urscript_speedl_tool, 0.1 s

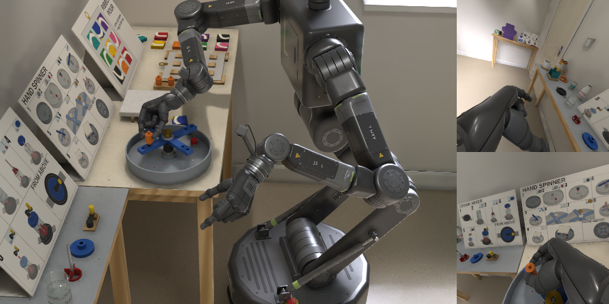R -225 1041 1580, -18 64 -74, -97 0 24, 8, tips 16 31 124, 16 62 125, 7 45 63, -10 43 56, -22 42 51. L -53 998 1189, -82 57 -5, -6 0 100, 60, tips 15 4 124, 15 -98 125, 6 -43 75, -10 -40 66, -21 -39 60. Base. Camera 1162, 0 57 82, 100 0 0

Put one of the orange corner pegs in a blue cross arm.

speedl(in_tool([-0.010, -0.004, 0.013, 0.00, 0.00, 0.00]), a=5) # right
rq_move(255) # right
set_thumb([0.000, 0.000, 0.000]) # right
set_index([0.000, 0.000, 0.000]) # right
set_middle([0.000, 0.000, 0.000]) # right
set_ring([0.000, 0.000, 0.000]) # right
set_little([0.000, 0.000, 0.000]) # right
speedl(in_tool([0.000, 0.000, 0.000, 0.00, 0.00, 0.00]), a=5) # left
rq_move(95) # left
set_thumb([0.000, 0.000, 0.000]) # left
set_index([0.000, 0.000, 0.000]) # left
set_middle([0.000, 0.000, 0.000]) # left
set_ring([0.000, 0.000, 0.000]) # left
set_little([0.000, 0.000, 0.000]) # left
set_base([0.000, 0.000, 0.00])
